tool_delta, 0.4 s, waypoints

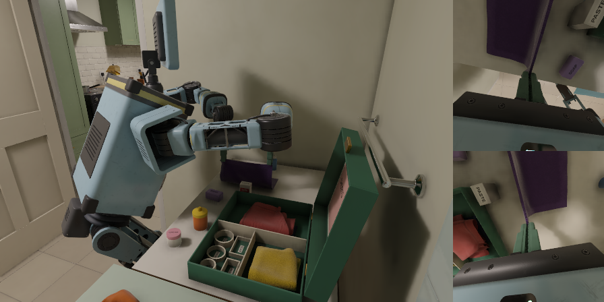R 183 442 1017, 0 100 1, 36 -1 93, 2. L -15 458 1094, 0 100 0, -34 0 -94, 3. Base. Camera 1389, 0 36 93, 100 0 0

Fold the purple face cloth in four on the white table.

R500498502500500500498 L500501502500500500502
